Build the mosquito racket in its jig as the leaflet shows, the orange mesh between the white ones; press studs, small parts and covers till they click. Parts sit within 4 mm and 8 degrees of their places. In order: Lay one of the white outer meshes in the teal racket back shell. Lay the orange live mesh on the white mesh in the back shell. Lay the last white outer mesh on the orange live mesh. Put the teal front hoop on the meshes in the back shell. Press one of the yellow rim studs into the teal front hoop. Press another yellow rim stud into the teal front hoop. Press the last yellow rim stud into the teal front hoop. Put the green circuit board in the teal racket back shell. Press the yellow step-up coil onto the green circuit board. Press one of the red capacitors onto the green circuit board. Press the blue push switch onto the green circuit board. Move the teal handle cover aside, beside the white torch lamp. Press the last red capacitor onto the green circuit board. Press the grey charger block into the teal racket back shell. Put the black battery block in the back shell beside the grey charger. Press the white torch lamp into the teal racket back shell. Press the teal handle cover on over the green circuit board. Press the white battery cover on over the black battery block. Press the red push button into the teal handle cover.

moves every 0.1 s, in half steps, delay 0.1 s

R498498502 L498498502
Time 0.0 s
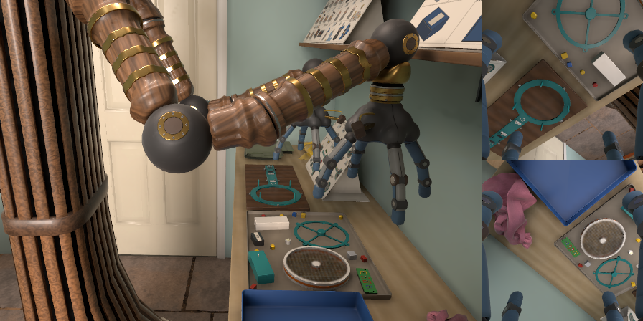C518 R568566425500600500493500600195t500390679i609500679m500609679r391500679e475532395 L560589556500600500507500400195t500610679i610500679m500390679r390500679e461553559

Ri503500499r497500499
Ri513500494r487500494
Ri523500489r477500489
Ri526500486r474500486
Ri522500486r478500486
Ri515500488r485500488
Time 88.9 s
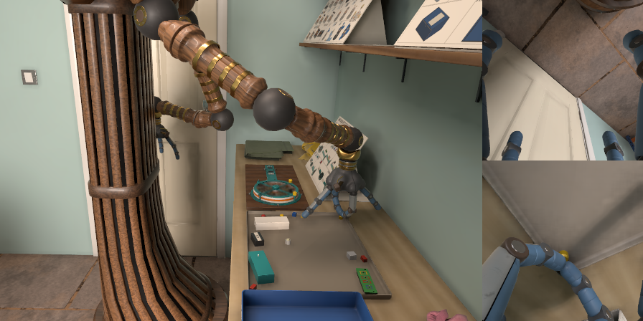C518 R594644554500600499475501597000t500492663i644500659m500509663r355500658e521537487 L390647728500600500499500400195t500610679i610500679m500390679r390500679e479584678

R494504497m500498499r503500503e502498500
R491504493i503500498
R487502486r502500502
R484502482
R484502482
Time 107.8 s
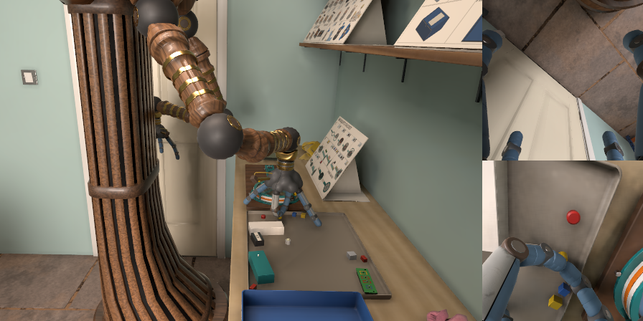C518 R538644552497600501550500586000t500493662i641500661m500508663r360500663e488550464 L390647728500600500499500400195t500610679i610500679m500390679r390500679e480584678

R473504491
R473504489
R473504491
R473504491
R471504491
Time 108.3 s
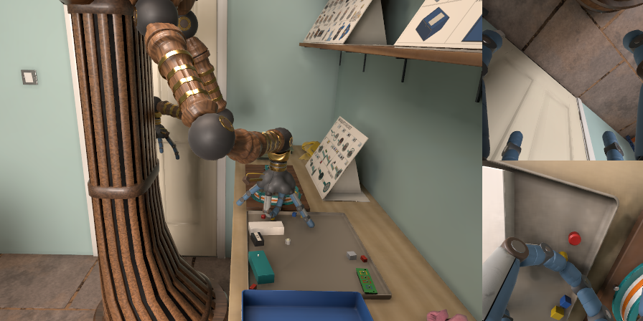C518 R532644550497600501550500586000t500493662i641500662m500508663r360500663e483549461 L390647728500600500499500400195t500610679i610500679m500390679r390500679e480584678

R473504491
R483500492
R490494497t500501500r496500496
R496488500500504500500t500498500i501500499m500501500r495500496
R498484500500510498500t500492500i504500497m500507500
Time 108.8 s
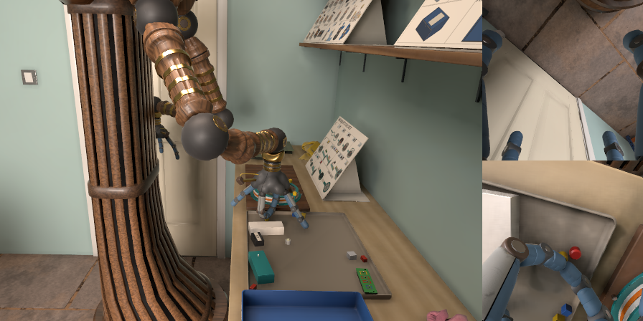C518 R527643548497600501550500586000t500492663i641500662m500508663r360500663e480548459 L390647728500600500499500400195t500610679i610500679m500390679r390500679e480584678

R498488500498518496500t500489499i505500496m500511499
R498494500496524496500r495500496
R498492502498520498500t500495500
R498488502498512498500
hold
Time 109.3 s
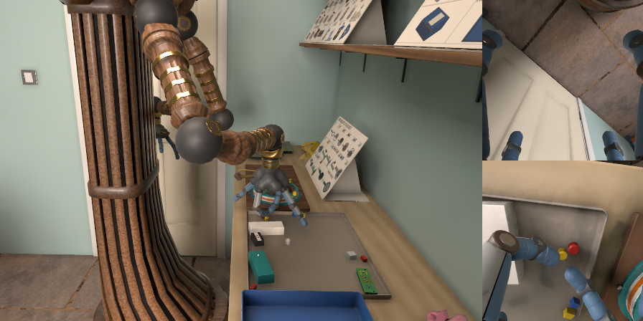C518 R527640548500600501563500577018t500481663i646500658m500519662r355500659e477551459 L390647728500600500499500400195t500610679i610500679m500390679r390500679e480584678

R498496500
R498498500500500500500
hold
R498502500
R498512500
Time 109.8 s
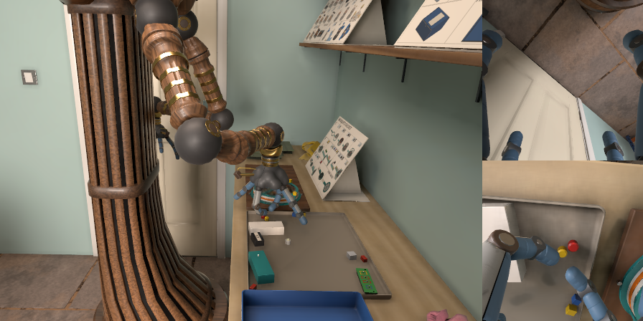C518 R527639548500600500565500576019t500480663i646500658m500519663r354500657e476551459 L390647728500600500499500400195t500610679i610500679m500390679r390500679e480584678

R496524500
R496526500
R496518500
R498508500
hold
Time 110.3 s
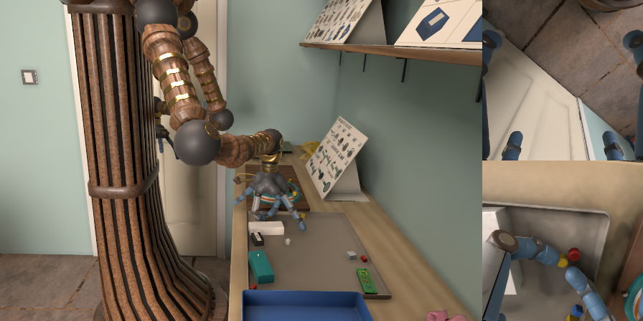C518 R527645548500600500565500576019t500480663i646500658m500519663r354500657e476553460 L390647728500600500499500400195t500610679i610500679m500390679r390500679e480584678

hold
Rt500503500m500498500
Rt500505500m500495500
Rt500505500
Rt500505500m500495500
Rt500505500m500495500
Rt500501499m500499499
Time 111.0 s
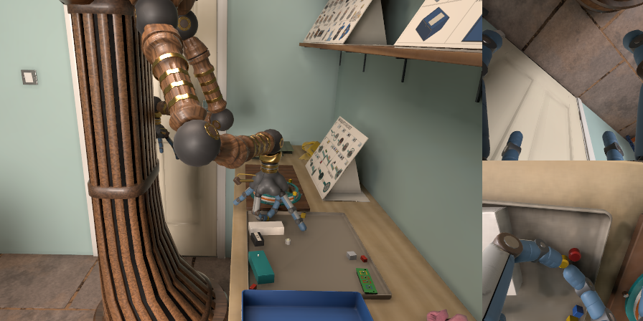C518 R527645548500600500565500576010t500486663i646500658m500515663r354500657e476553460 L390647728500600500499500400195t500610679i610500679m500390679r390500679e480584678

Rt500502497i498500502m500496496r504500503
Ri495500505r507500506
Rt500503498i493500506m500495497r508500506
Rt500503499i493500506m500496498r508500506
R498498500i494500505r508500506
